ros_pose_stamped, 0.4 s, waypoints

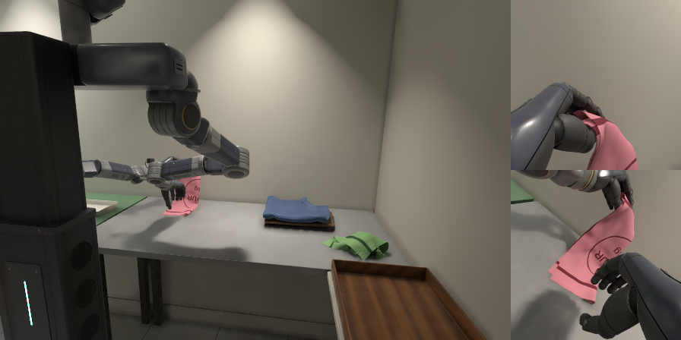R 502 7 865, 29 2 -96, 95 7 29, 46, tips 15 17 124, 21 77 125, 4 78 125, -13 78 121, -28 80 109. L 728 35 966, 40 -84 -37, -77 -8 -64, 0, tips 19 -48 120, 22 -60 126, 4 -48 122, -13 -49 122, -27 -51 110. Base. Camera -603 -515 1259, 97 14 -21, 15 -99 2
right_pose: {position: {x: 0.5023, y: 0.0068, z: 0.8646}, orientation: {x: 0.673, y: 0.724, z: 0.106, w: 0.103}}
right_gripper: {position: 0.0458}
right_thumb: {thumb_x: 0.0147, thumb_y: 0.0166, thumb_z: 0.1244}
right_index: {index_x: 0.0214, index_y: 0.0773, index_z: 0.1249}
right_middle: {middle_x: 0.0038, middle_y: 0.0776, middle_z: 0.1250}
right_ring: {ring_x: -0.0127, ring_y: 0.0777, ring_z: 0.1215}
right_little: {little_x: -0.0280, little_y: 0.0801, little_z: 0.1090}
left_pose: {position: {x: 0.7285, y: 0.0349, z: 0.9664}, orientation: {x: 0.488, y: -0.670, z: 0.551, w: 0.101}}
left_gripper: {position: 0.0000}
left_thumb: {thumb_x: 0.0191, thumb_y: -0.0484, thumb_z: 0.1203}
left_index: {index_x: 0.0225, index_y: -0.0598, index_z: 0.1264}
left_middle: {middle_x: 0.0042, middle_y: -0.0480, middle_z: 0.1224}
left_ring: {ring_x: -0.0127, ring_y: -0.0490, ring_z: 0.1217}
left_little: {little_x: -0.0274, little_y: -0.0513, little_z: 0.1096}
base: {forward: 0.0000, left: 0.0000, turn_left: 0.000}

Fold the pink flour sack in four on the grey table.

right_pose: {position: {x: 0.5288, y: -0.0050, z: 0.8536}, orientation: {x: 0.641, y: 0.763, z: 0.065, w: 0.058}}
right_gripper: {position: 0.0469}
right_thumb: {thumb_x: 0.0147, thumb_y: 0.0156, thumb_z: 0.1244}
right_index: {index_x: 0.0214, index_y: 0.0774, index_z: 0.1249}
right_middle: {middle_x: 0.0039, middle_y: 0.0777, middle_z: 0.1250}
right_ring: {ring_x: -0.0127, ring_y: 0.0787, ring_z: 0.1215}
right_little: {little_x: -0.0279, little_y: 0.0799, little_z: 0.1090}
left_pose: {position: {x: 0.7286, y: 0.0348, z: 0.9663}, orientation: {x: 0.488, y: -0.670, z: 0.551, w: 0.101}}
left_thumb: {thumb_x: 0.0201, thumb_y: -0.0714, thumb_z: 0.1069}
left_index: {index_x: 0.0198, index_y: -0.0355, index_z: 0.1160}
left_middle: {middle_x: 0.0051, middle_y: -0.0445, middle_z: 0.1202}
left_ring: {ring_x: -0.0127, ring_y: -0.0489, ring_z: 0.1217}
left_little: {little_x: -0.0271, little_y: -0.0521, little_z: 0.1096}
